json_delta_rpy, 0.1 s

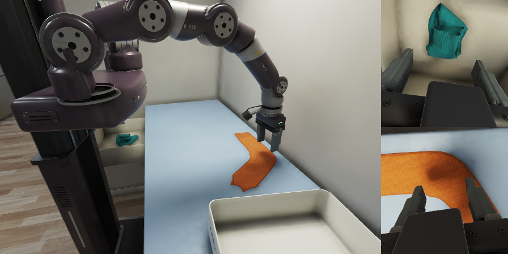R 591 -46 868, 8 2 -100, 26 -97 0, 64. L -64 412 810, 0 0 -100, 11 -99 0, 94. Base. Camera 257 -622 1236, 7 90 -44, 100 -8 -2

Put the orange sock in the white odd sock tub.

{"left": {"position": {"x": -0.1, "y": 0.1, "z": 6.2}}}
